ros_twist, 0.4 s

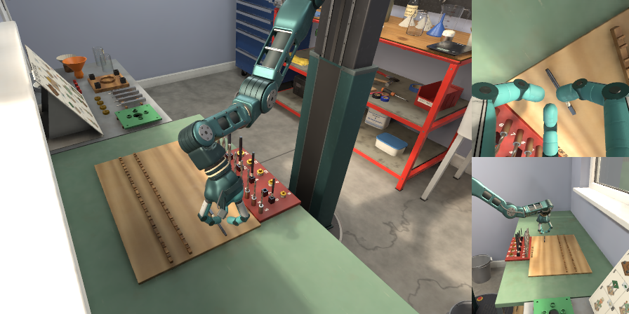R 488 299 49, 0 0 -100, 54 -84 0, 18, tips 0 -17 136, 15 9 136, -15 8 136. Base. Camera 715 791 657, -37 -71 -60, -89 45 1

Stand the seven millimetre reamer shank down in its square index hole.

twist: {linear: {x: 0.001, y: 0.000, z: -0.079}, angular: {x: 0.00, y: 0.00, z: -0.02}}
gripper: {position: 0.018}
thumb: {thumb_x: 0.000, thumb_y: 0.000, thumb_z: 0.000}
index: {index_x: 0.000, index_y: 0.000, index_z: 0.000}
middle: {middle_x: 0.000, middle_y: 0.000, middle_z: 0.000}
cmd_vel: {linear: {x: 0.000, y: 0.000}, angular: {z: 0.000}}
